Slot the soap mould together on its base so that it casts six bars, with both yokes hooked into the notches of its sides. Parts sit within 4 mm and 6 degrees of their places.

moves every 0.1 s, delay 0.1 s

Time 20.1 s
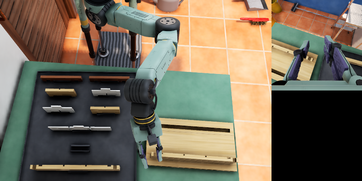C568 R515702277515574435403500477038e533695394

R469506497499520500500
R470506497499521501500
R470507497499521501500
R471508497500520500500e499510495
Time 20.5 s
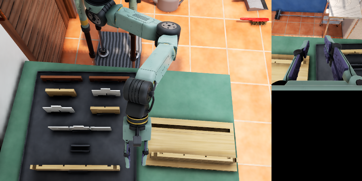C568 R501705276494573432400500510038e534701392

R470509498500520500500
R470508498499520500500
R470510498499521501500
R471511498500520501500
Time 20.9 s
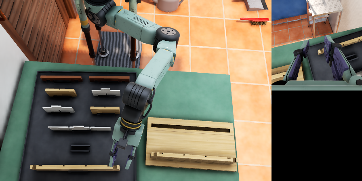C568 R488708275474573436407501538038e533706388

R471511498500520501500
R470511498499520501500
R471511498499521501500
R472512498500520500500
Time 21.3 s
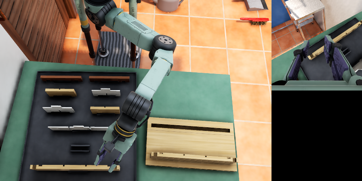C568 R476713274456572446423500563038e529712382

R473512498500520500500
R472512499500520500500
R473512499499520501500
R473513499499520501500
